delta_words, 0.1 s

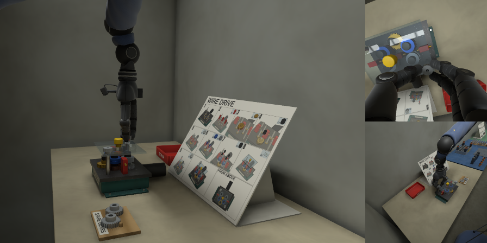R -179 188 989, 0 100 -1, -6 1 100, 14, tips 0 -19 176, 15 17 177, -15 18 178. Camera 323, 0 14 99, 100 -3 0

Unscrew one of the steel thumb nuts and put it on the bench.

R right 1 away 1 ccw 24 close 14t500511496i500493498m500493497
